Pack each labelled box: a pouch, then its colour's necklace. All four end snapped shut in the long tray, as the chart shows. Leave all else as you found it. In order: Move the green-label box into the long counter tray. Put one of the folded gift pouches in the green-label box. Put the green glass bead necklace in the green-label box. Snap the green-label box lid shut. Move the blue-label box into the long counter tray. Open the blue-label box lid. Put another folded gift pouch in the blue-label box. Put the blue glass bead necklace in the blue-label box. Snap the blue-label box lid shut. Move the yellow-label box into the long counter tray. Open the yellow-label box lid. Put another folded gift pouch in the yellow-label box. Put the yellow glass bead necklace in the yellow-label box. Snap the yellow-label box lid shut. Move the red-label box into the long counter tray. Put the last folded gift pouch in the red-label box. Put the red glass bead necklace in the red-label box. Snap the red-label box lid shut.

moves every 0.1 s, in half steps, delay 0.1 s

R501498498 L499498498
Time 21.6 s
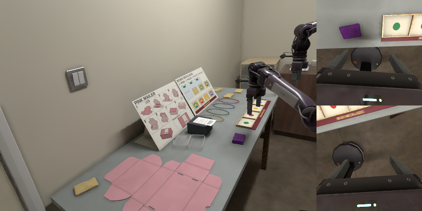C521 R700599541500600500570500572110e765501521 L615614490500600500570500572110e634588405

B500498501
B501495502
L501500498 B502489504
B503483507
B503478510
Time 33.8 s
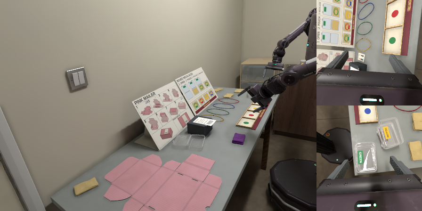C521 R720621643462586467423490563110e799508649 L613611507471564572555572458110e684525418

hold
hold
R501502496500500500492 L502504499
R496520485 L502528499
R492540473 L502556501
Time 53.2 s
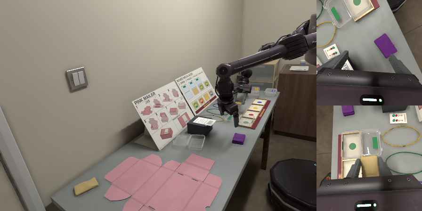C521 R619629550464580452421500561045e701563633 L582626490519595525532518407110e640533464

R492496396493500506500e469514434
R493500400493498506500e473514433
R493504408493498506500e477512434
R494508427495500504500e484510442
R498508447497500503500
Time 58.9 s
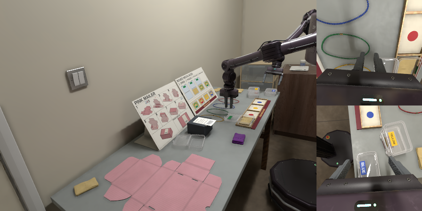C521 R716629637461586466423490564102e793512654 L606639562500600500572500430024e639543502

R514522513502500499500
hold
hold
hold
hold
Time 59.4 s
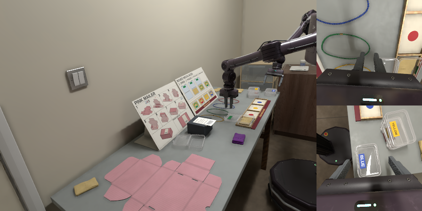C521 R719633639461586467423490563102e792512655 L606639562500600500572500430024e639543502

hold
R499500498 L499498498
R499500496 L498498494
hold
hold
L501498498
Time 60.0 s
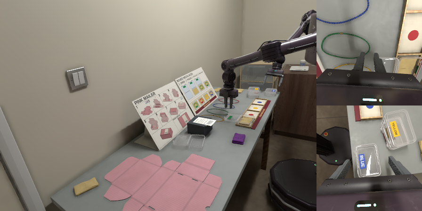C521 R719633639461586467423490564102e792513655 L606639562500600500572500430024e639543502

hold
L502506499500498500500
L504522501500496500500
L506536500500496500500
L506544498500496500500
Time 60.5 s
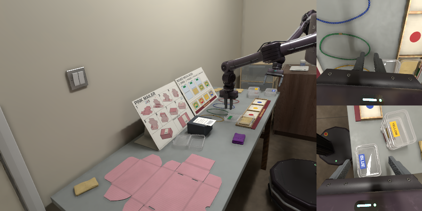C521 R719633639461586467423490564102e792513655 L606642563500600500573500432024e640544503

L504542499
L503532497
L501520498
hold
hold
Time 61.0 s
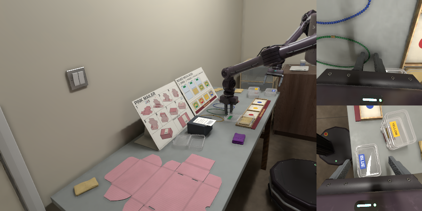C521 R719633639461586467423490564102e792513655 L606651563500600500574499433024e642549507

hold
L501498498501500502476
hold
hold
hold
hold
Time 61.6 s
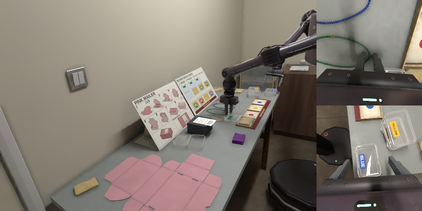C521 R719633639461586467423490564102e792513655 L606651563500600500574500433020e642549506

hold
L501492498
L498472501
L495450504502500499500
L493434506503506497500
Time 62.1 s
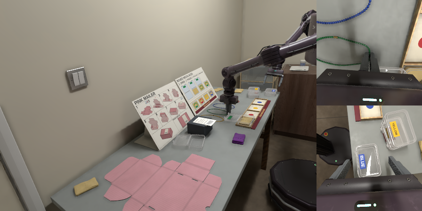C521 R719633639461586467423490564102e792513655 L606649563499600500574500433004e641548506

L493418506505512496500
L493404506509516495500e485442483
L497396503511518495500e485424477
L505394495511518495500e489422468
L513392486511518495500e493422458
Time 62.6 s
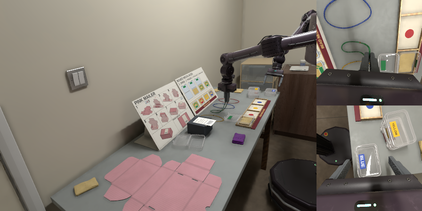C521 R719633639461586467423490564102e792513655 L604626565503600506566503425004e637534500

L517392479511520495500e498426457
L522400469511520495500e504428449
L530414452511520495500e510440431
L537434433511520495500e513464413
L543468415511518495500
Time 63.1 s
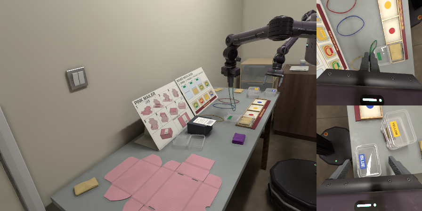C521 R719634639461586467423490564102e792513655 L609598558509598515551509415004e637514483

L543498407511518495500
L538512414509518493500
L531514427507514496500
L529514440507512496500
L524510454505510496500
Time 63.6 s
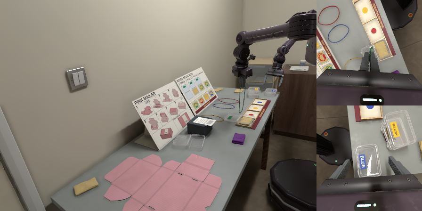C521 R719633639461586467423490564102e792513655 L619596536516596523537515409004e644515457

R501498498 L516506467504506499500
L510504476502504499500
hold
hold
hold
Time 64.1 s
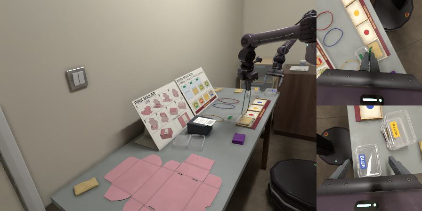C521 R719633639461586467423490564102e792513655 L623598528519595525532518407004e648517449

hold
L501498498
hold
L501510498
L501532496
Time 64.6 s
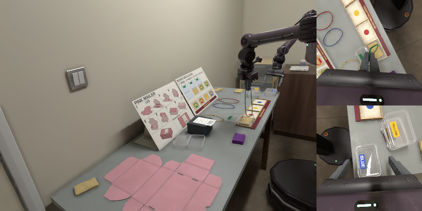C521 R719633639461586467423490564102e792513655 L623598529519595525532518407004e648517449

L498548494
L495556491e494514508
L492558486
L488556480
L488556479
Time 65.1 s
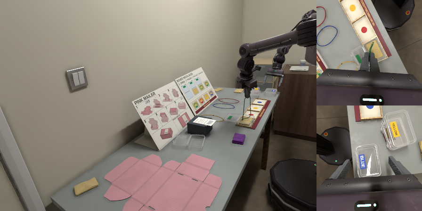C521 R719633639461586467423490564102e792513655 L621611527519595524532518407004e646521450

L489556482
L489556489
L491558496
L495558504
L500558508
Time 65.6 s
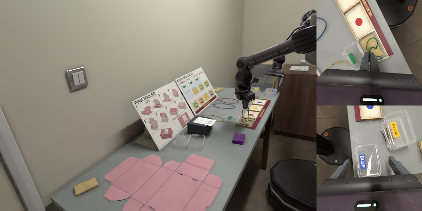C521 R719633639461586467423490564102e792513655 L618627524519595525532518407004e645527453

L508556514
L517552516e489520526
L519546515
L518536514
L513524509500500500516
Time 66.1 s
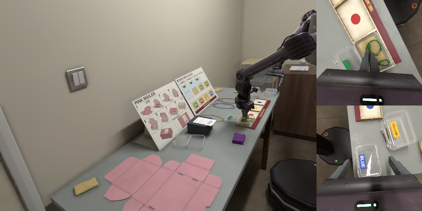C521 R719633639461586467423490564102e792513655 L620641527519595524532517407004e642533459

L507510502
hold
hold
hold
hold
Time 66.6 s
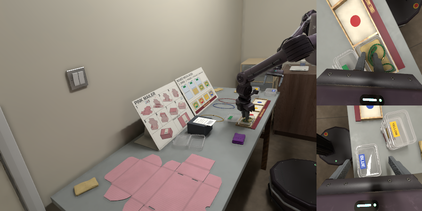C521 R719633639461586467423490564102e792513655 L622645530519595525532518407019e642535460

L500488492
L494466485
L489446484
R501498498 L491438482
L494450485
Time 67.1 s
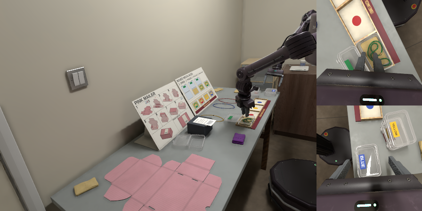C521 R718633639461586467423490563102e792513655 L620637527519595525532518407020e643532457

L498476492
hold
hold
hold
L478494504514504506540
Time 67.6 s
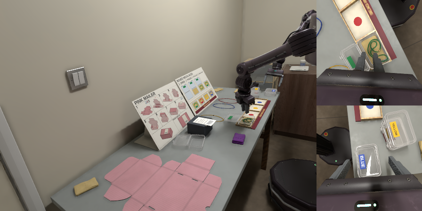C521 R718633639461586467423490564102e792513655 L619632526519595524532517407020e644529455

L457490508527508513540
L448488508532510516540
L446488509532510516540
L447488511532510516540
L447486511533508516540
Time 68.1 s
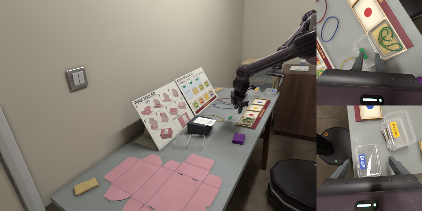C521 R719633639461586467423490564102e792513655 L607630528511588546521543412037e646531450

L449486510533508516540
L450488508532510516540
L451494510532510516538
L454504513531508514500
L466522512527508513500
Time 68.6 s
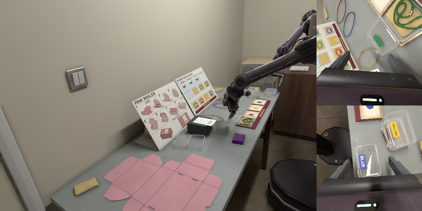C521 R719633639461586467423490564102e792513655 L593628532505571570506570428109e648536448

L478538510522506512500
L491544507515504508500
L502542506
L510526512
L516508518
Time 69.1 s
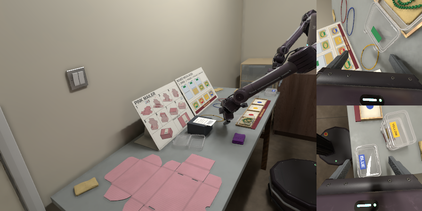C521 R718633639461586467423490564102e792513655 L588637534503561579497579439110e647546455

L517500518
L514496513
L506488507
L501476502e494482500
L501466498
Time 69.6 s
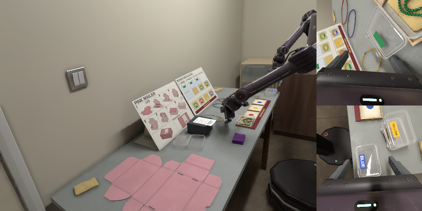C521 R719633639461586467423490564102e792513655 L591637539503561579497579439110e647547454

L507460496
L514456490
L521454486500500500500
L528460480
L534468474
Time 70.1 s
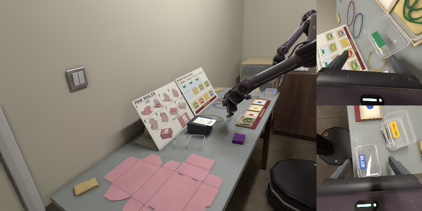C521 R718633639461586467423490564102e792513655 L594626536503562579497579438110e649539448

L538476471
L541486470
L541498470
L536504473
L522504483
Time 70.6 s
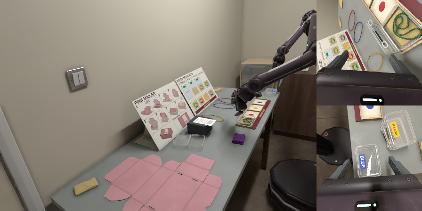C521 R719633639461586467423490564102e792513655 L605622528503562579498579438110e656535437

hold
hold
hold
hold
hold
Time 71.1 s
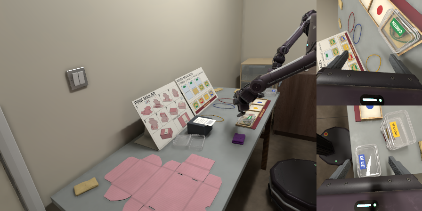C521 R718633639461586467423490564102e792513655 L606623527503562579498579439110e658535435

hold
hold
R500518500500494500500 L534498503
R496536501500490500500 L567500508
R498544501500490500500 L584504512
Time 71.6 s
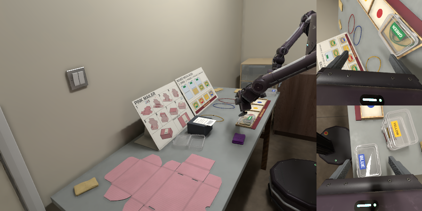C521 R718636639463586466422490561102e791514656 L611623528503562579498579438110e659535434

R502544499500494500500 L587508513
R502536499500496500500 L565522509
R500524500501498502460 L537534504
R499512498500500500460 L515530500
R502504499502500499460 L504520499
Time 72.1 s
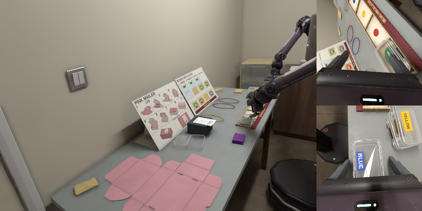C521 R718646639464586464419490558102e785522660 L627628530503562579498579438110e664536430

L501514498
L501512498
R501498498500500500460 L501510498
R499498498500500500460 L501506498
R498498499500500500490 L501492498
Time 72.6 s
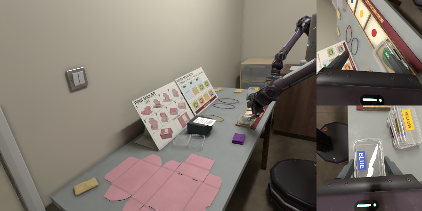C521 R718646639464586465419490557078e785522660 L627630530503561579497579439109e663537431

R499494498500500500490 L498474494
R499476498500500500490 L486456479
R499456496 L478450465
R495448491 L486468473
R492452488 L495488489
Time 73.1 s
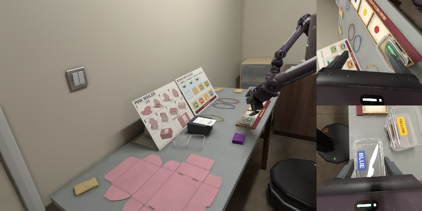C521 R717640639464586465419490558077e787519659 L624622526502562579497579438110e667534427

R493470491
hold
hold
hold
hold
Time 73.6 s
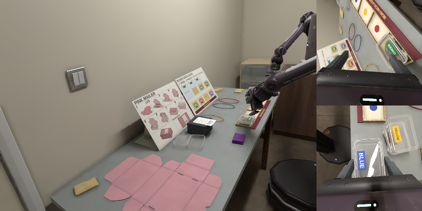C521 R716635638464586465419490557077e789515657 L623621525503562579498579439110e668534427

hold
R491472490500502500500 L520500521501492496500
R479446477 L540502547500484494500
R461444457 L555502563500480492500e486504510
R446458442 L561502570501478489500
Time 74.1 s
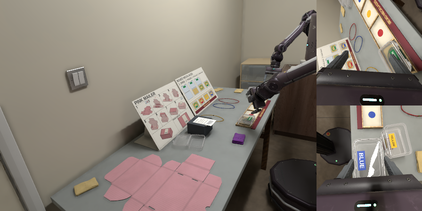C521 R713627634464586465419490558077e791513655 L629622532499561579505579439110e668534427

R434478433498502501500 L562502574501476489500
R428494429 L565506575501476489500
R428500427500502500500 L565504575501476489500
R429500426 L564502573501476489500
R431504426 L566502573501476489500
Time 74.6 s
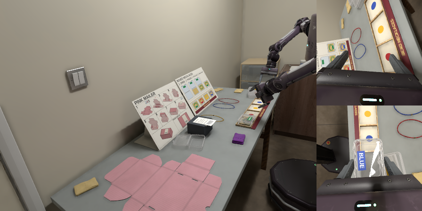C521 R693624616463586465420490560077e782524661 L646623553488562578527577443110e661539433

R434512429501502502500 L566502573501476489500
R442530441e420566510 L564504573501476489500e462554573
R458548454500502500500 L564506571501476489500e467560582
R476548474 L560516566502476491500e480568583
R492540486 L554524560502478491500e492570581
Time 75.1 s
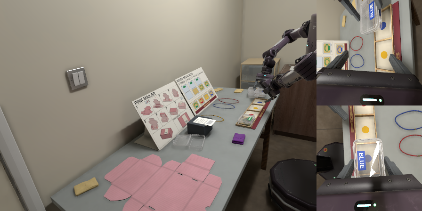C521 R678632600463586466421490561077e762543665 L664625573477563574548574452110e651554451

R500520494 L540532541500486494500
R501506498 L523536523501492498500
L510524507
hold
L499498496500500500500
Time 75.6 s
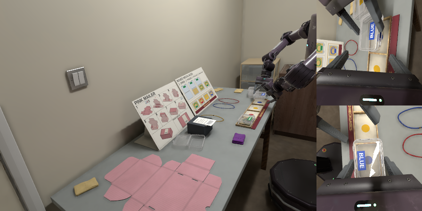C521 R677636599463586466421490561077e759547665 L671632582472563572555572458110e652567465

hold
hold
R502512493491500496500 L511502516
R501524489482500495500 L518504534
R502524491480500495500 L522504542
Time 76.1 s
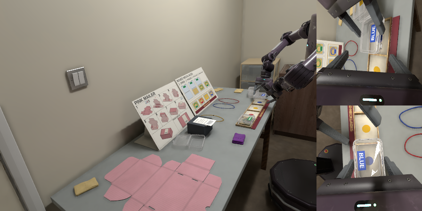C521 R677638598464585462421494561077e759547664 L672633584472563572555572458110e652568466

R501518498484500496500 L519504538
R502514499 L507502525
R502510499498500499500 L496502514
R504504505 L491502513
R501500512 L492500515e496498516
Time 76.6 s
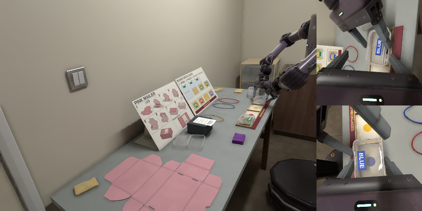C521 R677642599466582454421502561077e758549664 L674634592472564572555572458110e652572475

R504502505504498501500 L495498512
R506504498509498502500
R508508492513498503500
R509512489516498504500 L499498496
R510514491515500502500 L499494496
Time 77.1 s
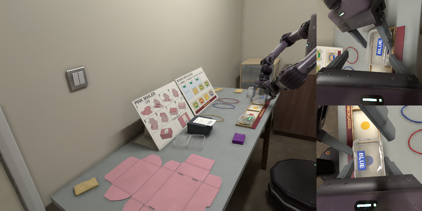C521 R677643600464584460421495561078e758549664 L673635594473564572555571457110e652572477

R510514493513500501500 L501492498
R509510493506498500500 L499494498
hold
hold
R501498498500500500500
